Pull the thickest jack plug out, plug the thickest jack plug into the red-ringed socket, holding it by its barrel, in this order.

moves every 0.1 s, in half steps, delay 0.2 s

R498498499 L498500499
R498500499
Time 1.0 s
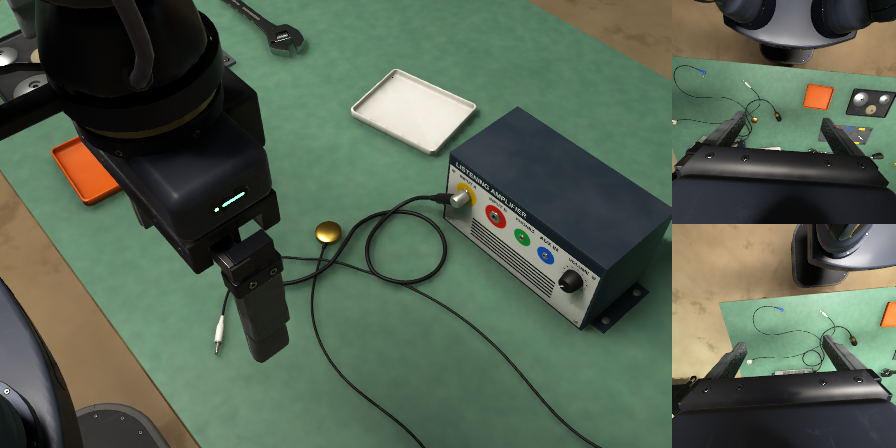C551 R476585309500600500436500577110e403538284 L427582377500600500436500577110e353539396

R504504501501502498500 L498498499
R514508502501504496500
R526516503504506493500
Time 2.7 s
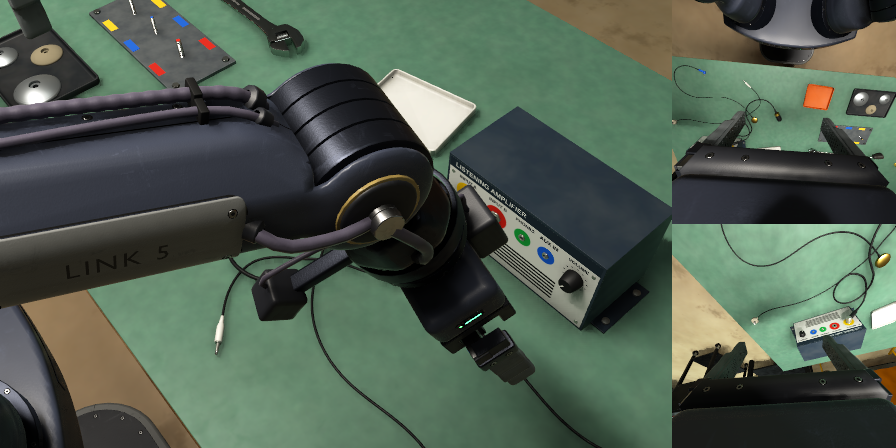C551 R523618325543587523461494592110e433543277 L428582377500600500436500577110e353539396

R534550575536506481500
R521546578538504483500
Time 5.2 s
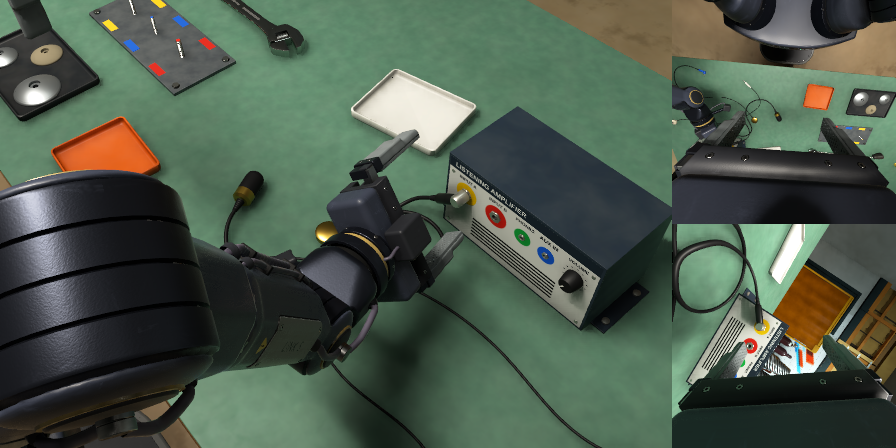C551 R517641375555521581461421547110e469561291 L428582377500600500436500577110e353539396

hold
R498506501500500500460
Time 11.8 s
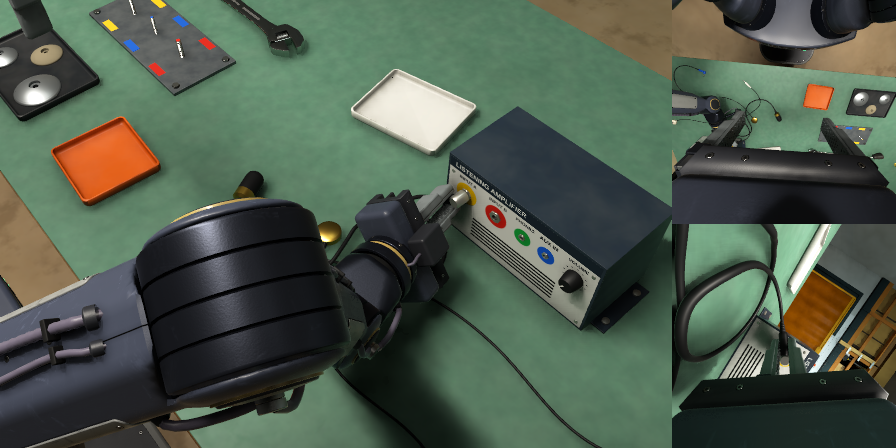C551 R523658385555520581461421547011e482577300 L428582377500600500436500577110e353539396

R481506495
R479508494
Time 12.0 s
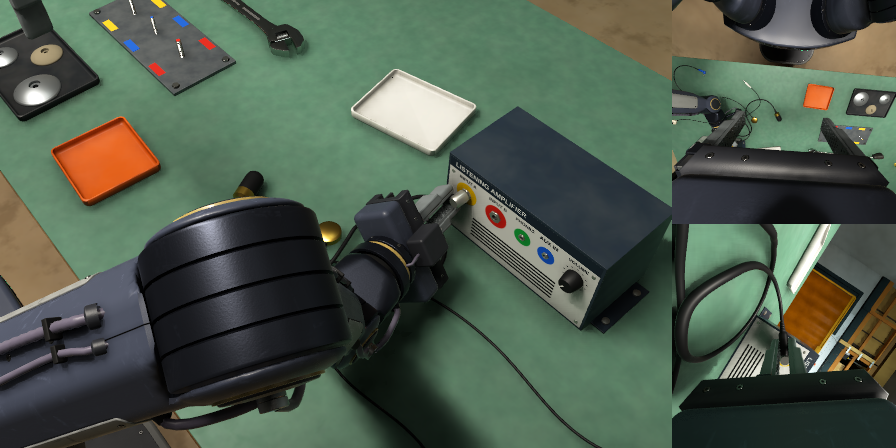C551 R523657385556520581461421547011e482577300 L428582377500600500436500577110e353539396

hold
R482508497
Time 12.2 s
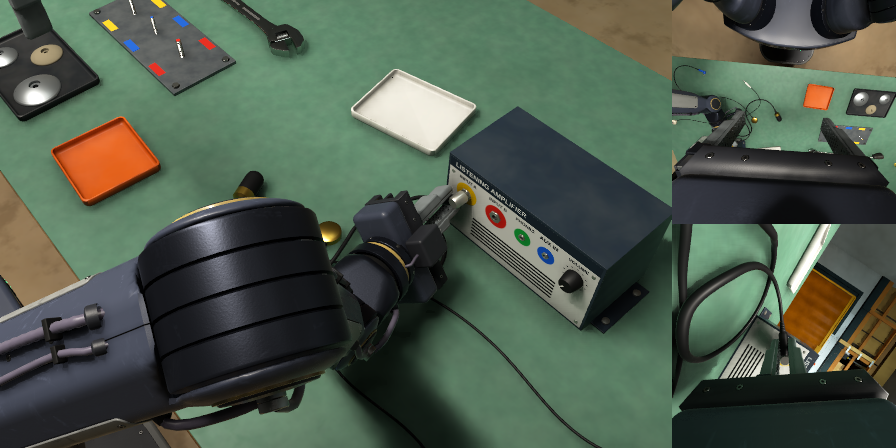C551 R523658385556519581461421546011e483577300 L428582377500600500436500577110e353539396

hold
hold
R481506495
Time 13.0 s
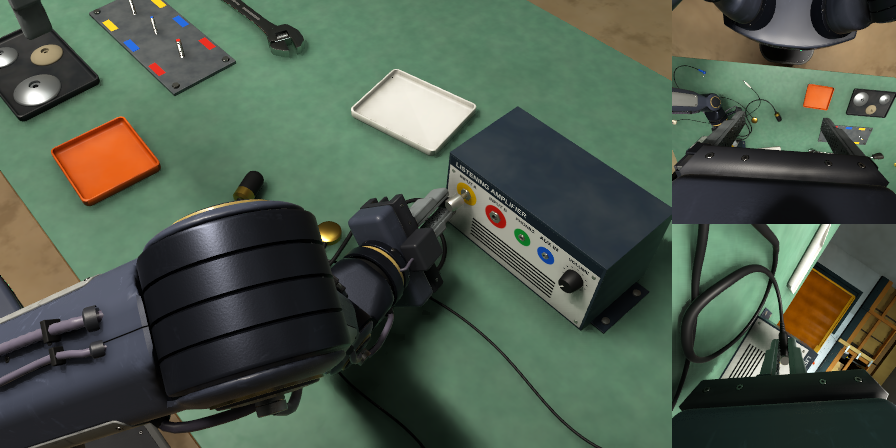C551 R521658384556520581461421546011e482577299 L428582377500600500436500577110e353539396

R479500486
R483498487
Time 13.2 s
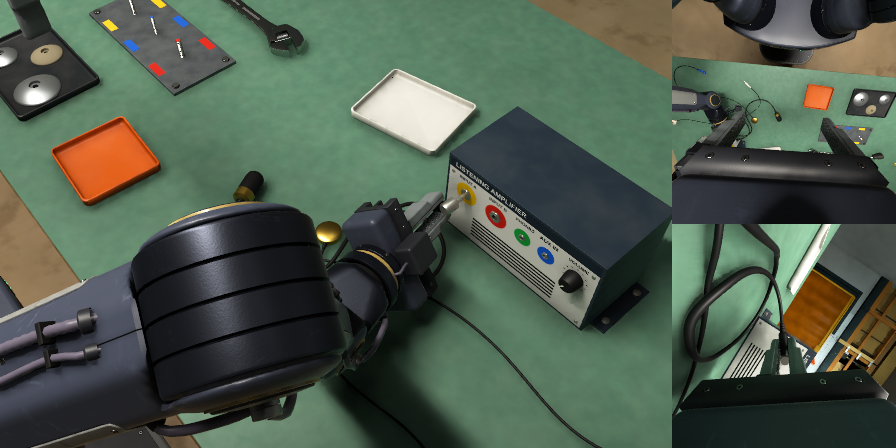C551 R519658381555520581461421547011e482576298 L427582377500600500436500577110e353539396

R487496486
R492496483
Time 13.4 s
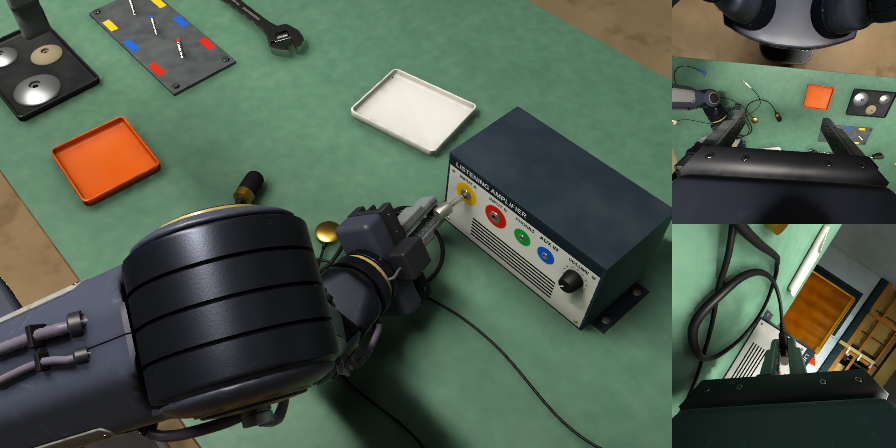C551 R517658380555521581461421547011e481575297 L427582377500600500436500577110e353539396

R502498478
R512498472
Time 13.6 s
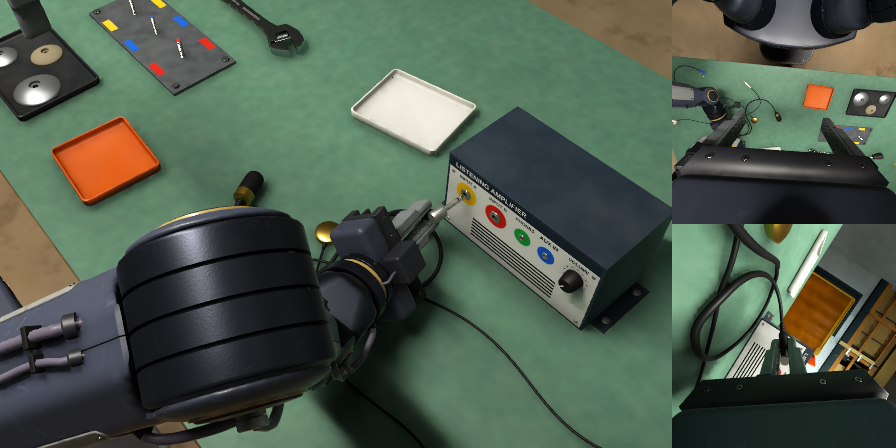C551 R516657379555521581461421547011e481575296 L427582377500600500436500577110e353539396

R523498469
R527498470
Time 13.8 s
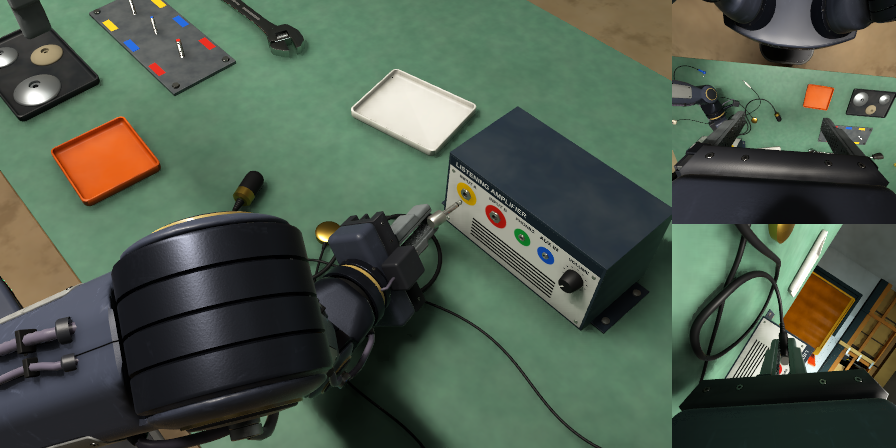C551 R517657377555521581461421547011e481575294 L427582377500600500436500577110e353539396

R525498478
R518498488
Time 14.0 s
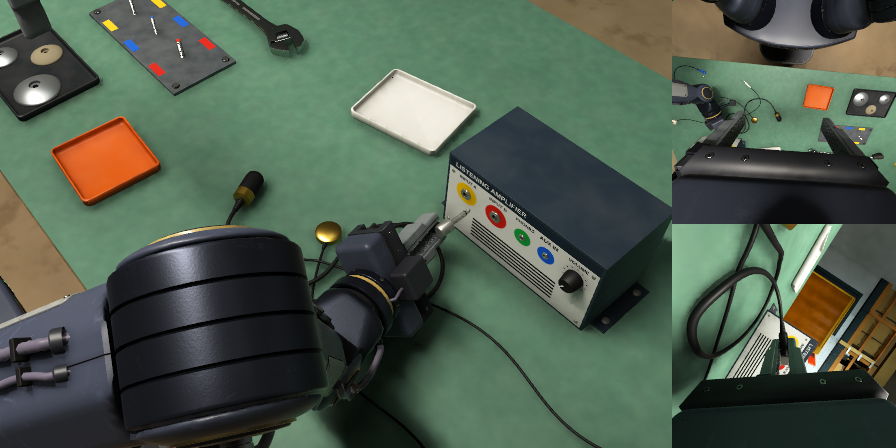C551 R520657373555521581461421547011e480575292 L428582377500600500436500577110e353539396

R510498494
hold
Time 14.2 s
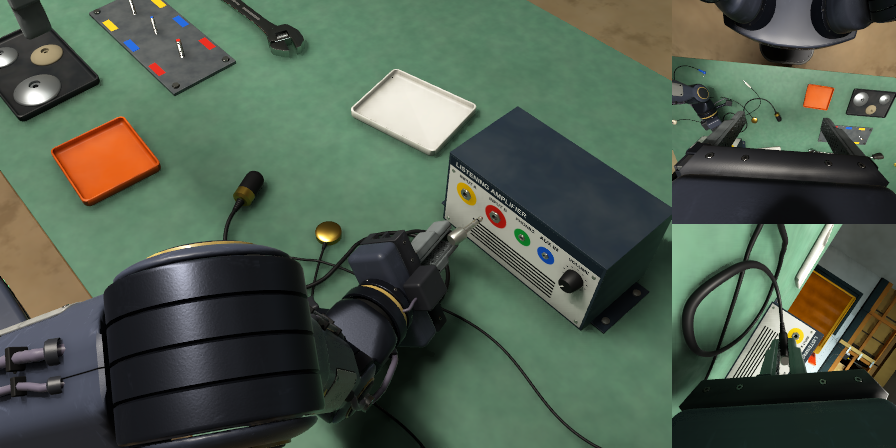C551 R522657371554521581461421547011e480575291 L428582377500600500436500577110e353539396

R498498499
hold
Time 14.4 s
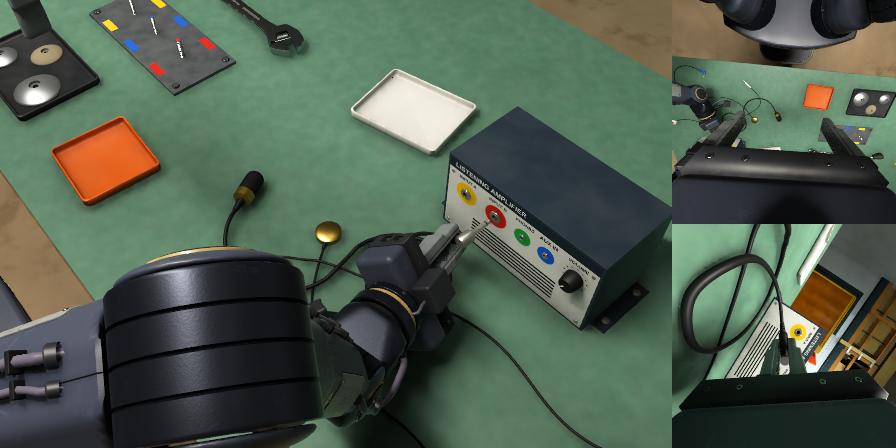C551 R523657371555521581461421547011e480575291 L428582377500600500436500577110e353539396

hold
R501498504
R504498507
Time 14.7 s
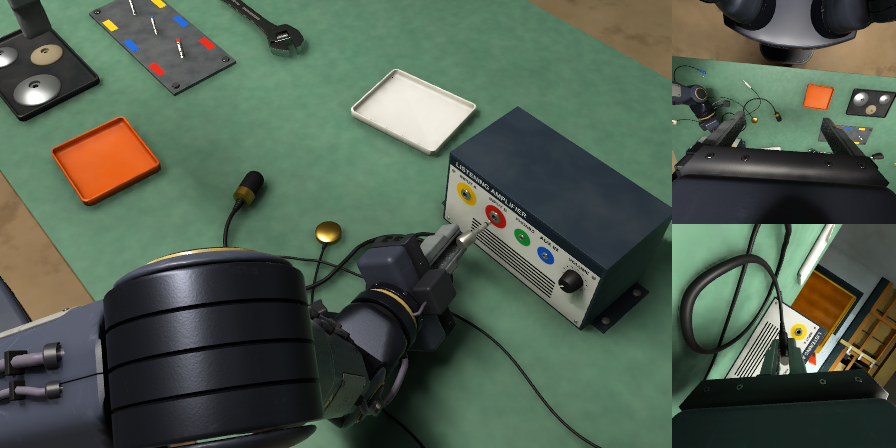C551 R523657371555521581461421547011e480575291 L428582377500600500436500577110e353539396

R508498510499502502500
R510498511
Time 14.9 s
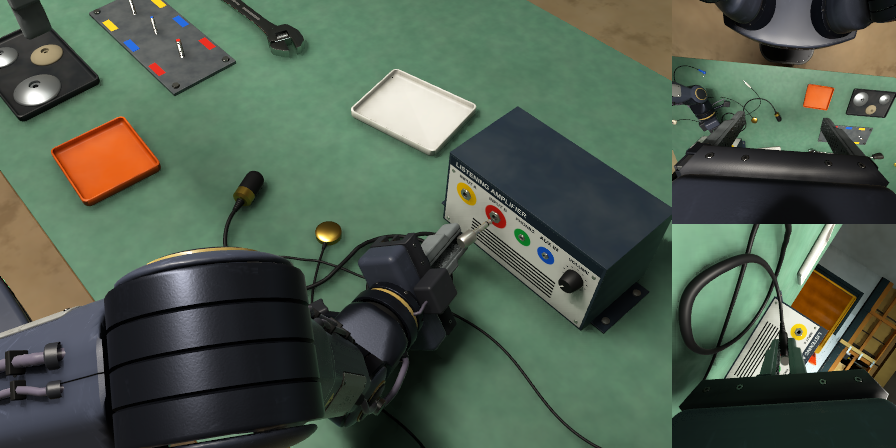C551 R524657372555521581461421547011e480575291 L428582377500600500436500577110e353539396

R513496512500500500500
R516494510
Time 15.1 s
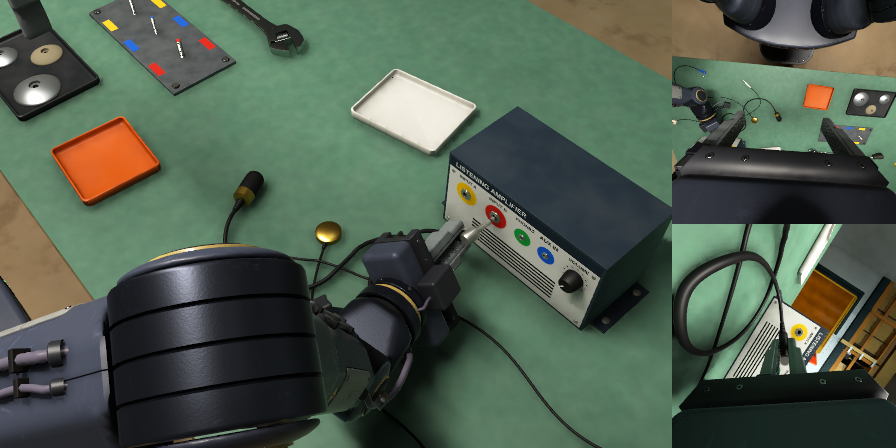C551 R526657373555522581462420547011e481575292 L428582377500600500436500577110e353539396

R518492509
R521490508
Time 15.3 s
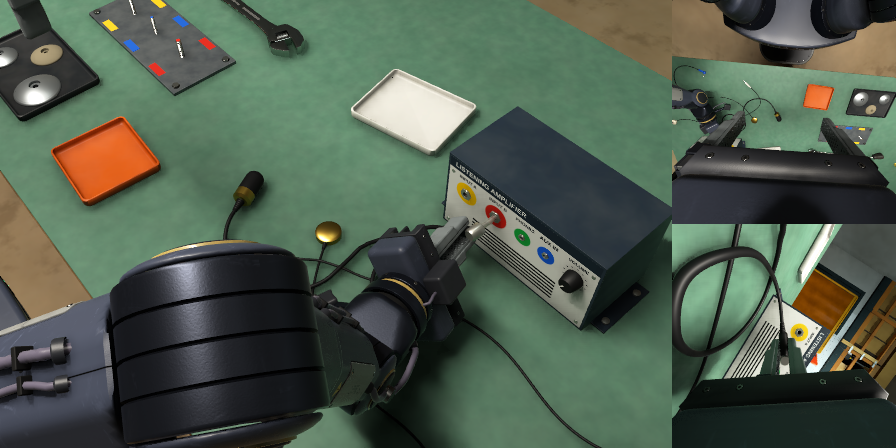C551 R527657374554522581462420547011e481575292 L428582377500600500436500577110e353539396

R521490506501502498500
R519488505
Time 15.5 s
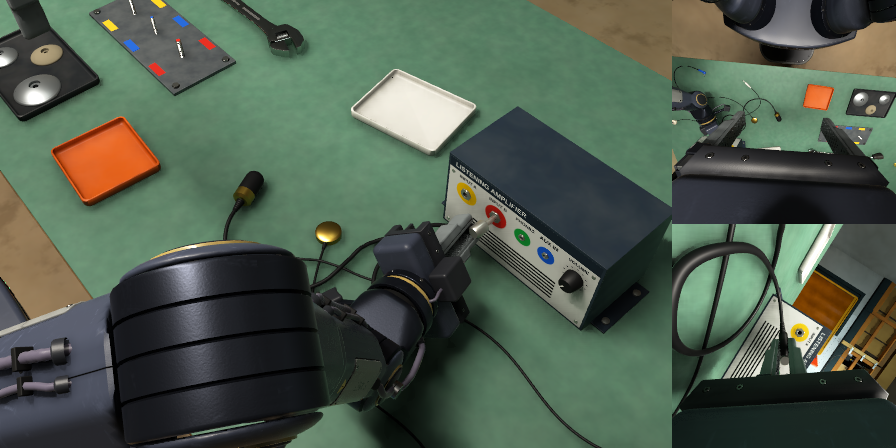C551 R528657375554522581462420547011e481576292 L427582377500600500436500577110e353539396

R521488506
R521488506
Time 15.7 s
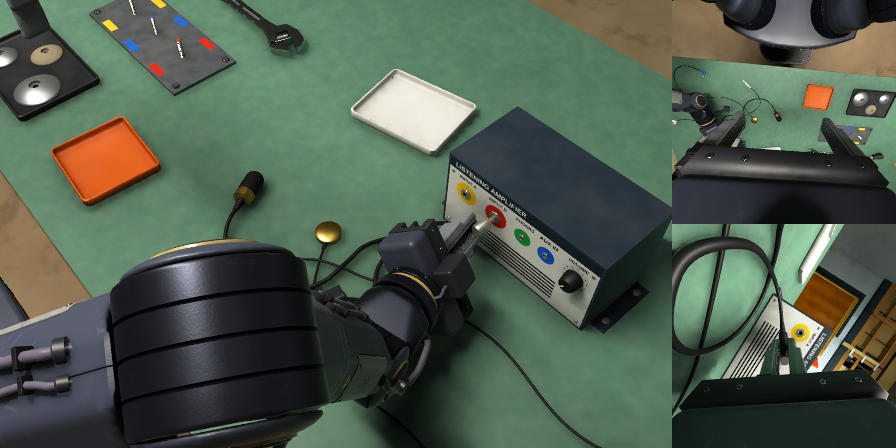C551 R528658375553523581462420548011e481576293 L427582377500600500436500577110e353539396

R521488506
R519488505
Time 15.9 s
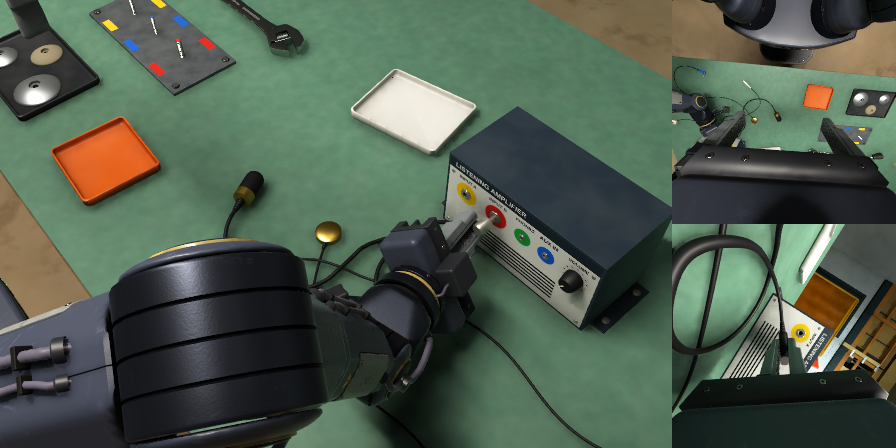C551 R529658376553524581462421548011e481576293 L427582377500600500436500577110e353539396

R517490505
R515490504
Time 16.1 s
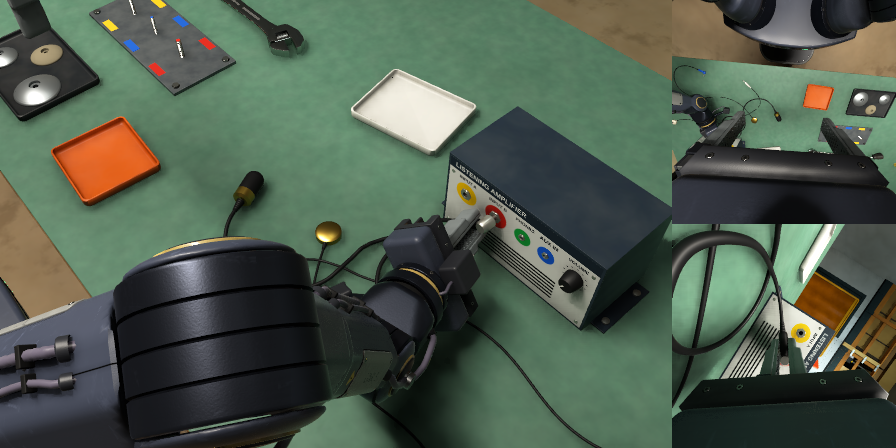C551 R530658376553523581462421548011e481576293 L427582377500600500436500577110e353539396

R514490504
R510490503
